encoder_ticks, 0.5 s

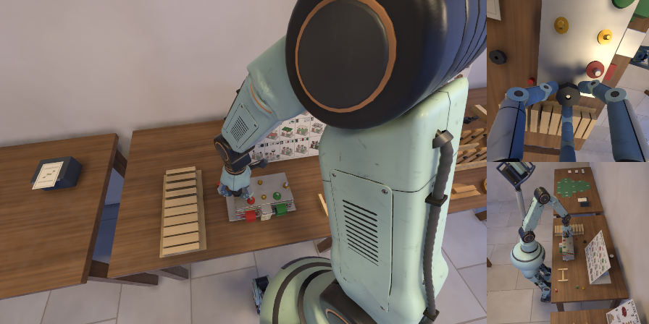R joints -26 21 128 -4 26 -133, 336 168 138, 0 1 -100, -95 30 0, 35, tips 0 -26 147, 22 13 147, -22 12 147. Torso joints 314. Base. Head -10 56. Camera 39 198 754, 55 -10 -83, -17 -98 0
1753,2292,3505,2000,2344,533,35,0,-26,147,22,13,147,-22,12,147,314,0,0,2048,1934,2686

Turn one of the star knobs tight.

1754,2292,3506,2000,2344,514,16,0,-13,142,6,4,139,-5,3,139,314,0,0,2048,1934,2686
